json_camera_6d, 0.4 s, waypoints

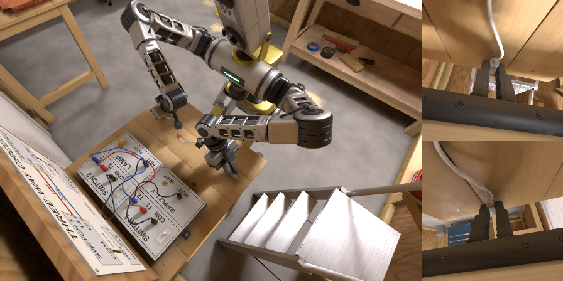R -214 -128 887, -47 3 88, -69 61 -39, 11. L 76 115 758, 41 77 50, 68 -62 39, 11. Base. Camera 737, 4 -50 -86
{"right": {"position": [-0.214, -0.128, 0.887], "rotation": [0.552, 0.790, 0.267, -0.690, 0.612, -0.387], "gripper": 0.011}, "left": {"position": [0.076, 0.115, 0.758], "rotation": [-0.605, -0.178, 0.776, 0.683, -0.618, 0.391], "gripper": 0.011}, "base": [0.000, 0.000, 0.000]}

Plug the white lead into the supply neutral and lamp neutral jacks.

{"right": {"position": [-0.228, -0.121, 0.799], "rotation": [0.529, 0.835, -0.153, -0.798, 0.428, -0.423], "gripper": 0.000}, "left": {"position": [0.023, 0.089, 0.687], "rotation": [-0.846, -0.300, 0.440, 0.519, -0.651, 0.554], "gripper": 0.000}, "base": [0.000, 0.000, 0.000]}
